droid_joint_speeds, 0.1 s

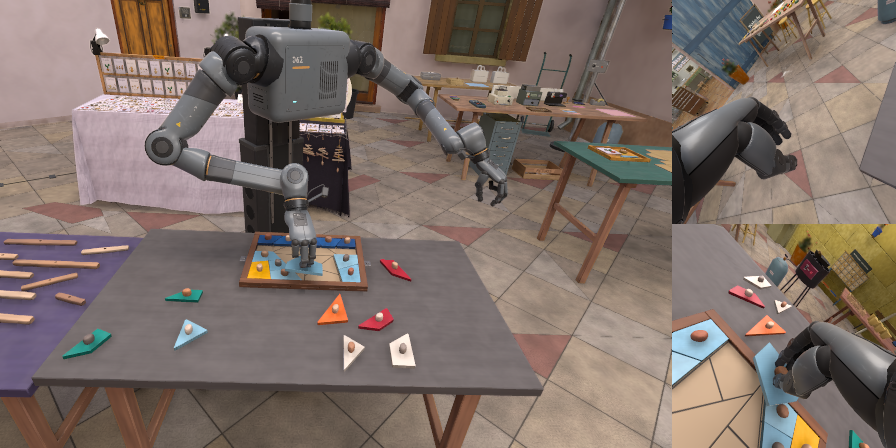R joints -13 46 -47 123 -18 -75 87, 378 -215 84, 0 -1 -100, 90 -43 0, 8, tips 16 33 123, 25 58 125, 6 57 124, -14 43 56. L joints -1 69 -25 105 29 -47 58, 532 439 151, 1 0 -100, -96 -29 -1, 27, tips 17 -25 123, 25 -68 125, 6 -69 125, -13 -40 67. Torso joints 708. Base. Camera 1042 -733 674, -64 60 -49, 66 75 6

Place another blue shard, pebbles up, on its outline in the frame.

[0.24, -0.18, -0.25, -0.25, -0.05, 0.24, -0.24, 1.00, 0.000, 0.000, 0.000, 0.000, 0.000, 0.000, 0.000, 0.000, 0.000, 0.000, 0.000, 0.000, -0.01, 0.00, 0.01, 0.01, -0.01, -0.01, 0.01, 0.72, 0.000, 0.000, 0.000, 0.000, 0.000, 0.000, 0.000, 0.000, 0.000, 0.000, 0.000, 0.000, 0.000, 0.000, 0.000, 0.00]
